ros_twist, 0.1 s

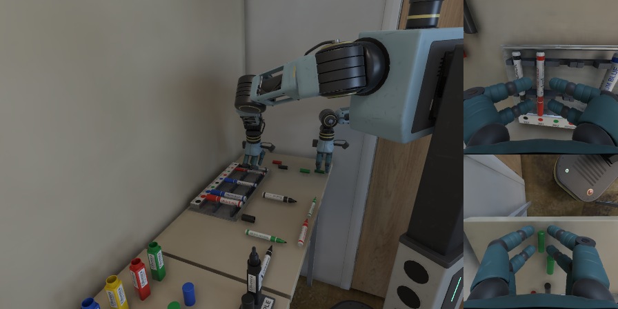R 421 -158 30, 0 0 -100, -57 82 0, 18, tips 19 -17 131, 19 17 131, -19 17 131, -19 -17 131. L 567 106 41, 9 -8 -99, -55 83 -11, 20, tips 19 18 109, 19 -19 109, -19 -18 109, -19 18 109. Base. Camera -323 719 576, 80 -45 -40, -51 -86 -4

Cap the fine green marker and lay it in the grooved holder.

right_twist: {linear: {x: 0.000, y: 0.002, z: -0.025}, angular: {x: 0.00, y: 0.00, z: 0.00}}
right_gripper: {position: 0.010}
right_thumb: {thumb_x: 0.000, thumb_y: 0.021, thumb_z: 0.000}
right_index: {index_x: 0.000, index_y: -0.014, index_z: 0.000}
right_middle: {middle_x: 0.000, middle_y: -0.021, middle_z: 0.001}
right_ring: {ring_x: 0.000, ring_y: 0.027, ring_z: 0.000}
left_twist: {linear: {x: -0.238, y: -0.021, z: 0.024}, angular: {x: 0.16, y: -0.04, z: -1.14}}
left_gripper: {position: 0.020}
left_thumb: {thumb_x: 0.000, thumb_y: 0.000, thumb_z: 0.000}
left_index: {index_x: 0.000, index_y: 0.000, index_z: 0.000}
left_middle: {middle_x: 0.000, middle_y: 0.000, middle_z: 0.000}
left_ring: {ring_x: 0.000, ring_y: 0.000, ring_z: 0.000}
cmd_vel: {linear: {x: 0.000, y: 0.000}, angular: {z: 0.00}}
